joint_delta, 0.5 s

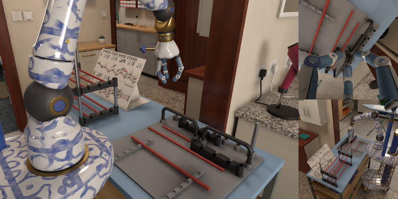R joints -4 14 2 104 -2 53 6, 521 38 1092, 17 0 -99, 99 1 17, 29, tips 0 -23 147, 19 11 146, -20 11 147. Torso joints 580. Base. Camera -104 -541 1366, 62 68 -40, 75 -67 2

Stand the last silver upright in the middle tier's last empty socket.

R619611476415538454337501t500500500i500500500m500500500
